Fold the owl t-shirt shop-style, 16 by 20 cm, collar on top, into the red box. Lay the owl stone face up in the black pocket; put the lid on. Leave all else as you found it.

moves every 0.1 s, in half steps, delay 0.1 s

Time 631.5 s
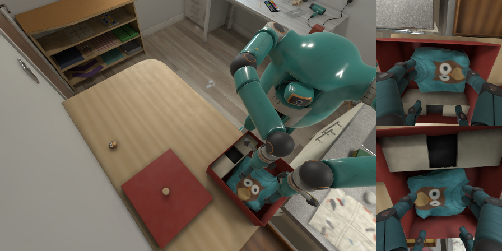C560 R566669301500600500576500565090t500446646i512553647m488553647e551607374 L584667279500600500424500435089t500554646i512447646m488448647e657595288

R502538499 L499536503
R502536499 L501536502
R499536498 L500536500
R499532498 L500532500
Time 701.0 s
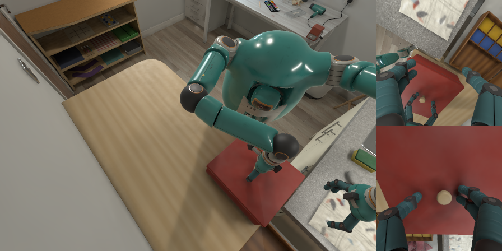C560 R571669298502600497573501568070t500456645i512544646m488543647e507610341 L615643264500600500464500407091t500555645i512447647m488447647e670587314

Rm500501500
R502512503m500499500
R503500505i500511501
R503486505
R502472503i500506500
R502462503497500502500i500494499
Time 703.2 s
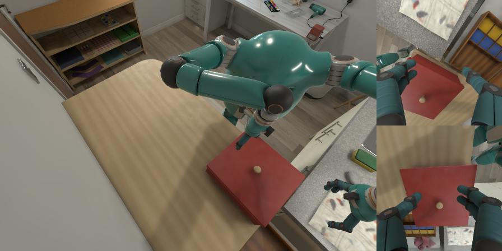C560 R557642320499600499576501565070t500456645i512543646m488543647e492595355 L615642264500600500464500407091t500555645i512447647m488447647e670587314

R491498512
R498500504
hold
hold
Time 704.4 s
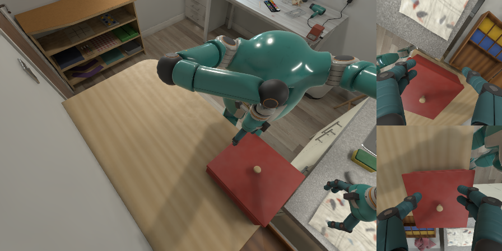C560 R555641323499600499576501565070t500456645i512543646m488543647e489595357 L615642264500600500464500407091t500555645i512447647m488447647e670587314

done
